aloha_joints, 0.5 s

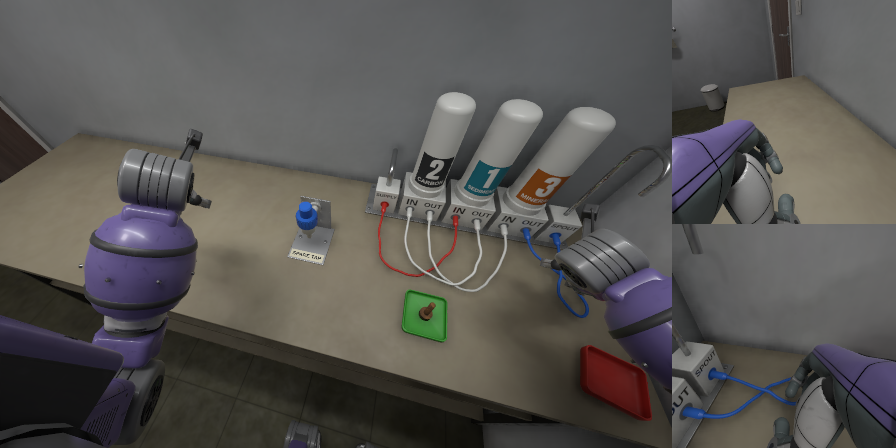R joints 41 55 -39 106 17 -90 144, 490 -379 104, 51 9 -86, -10 -98 -16, 15, tips 17 26 106, 17 69 108, 6 43 75, -10 40 66. L joints 21 20 12 130 -13 -108 85, 411 395 195, 45 -2 -89, 2 -100 4, 15, tips 17 -26 106, 17 -68 108, 6 -44 75, -10 -40 66. Torso joints 484. Base. Head 14 52. Camera 131 18 588, 60 15 -79, 24 -97 0
[0.374, 0.354, 0.204, 2.274, -0.231, -1.879, 1.488, 0.16, 0.017, -0.026, 0.106, 0.017, -0.068, 0.108, 0.006, -0.044, 0.075, -0.010, -0.040, 0.066, 0.721, 0.957, -0.681, 1.856, 0.292, -1.568, 2.507, 0.15, 0.017, 0.026, 0.106, 0.017, 0.069, 0.108, 0.006, 0.043, 0.075, -0.010, 0.040, 0.066, 0.484, 0.000, 0.000, 0.000, 0.243, 0.909]

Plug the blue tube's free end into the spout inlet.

done
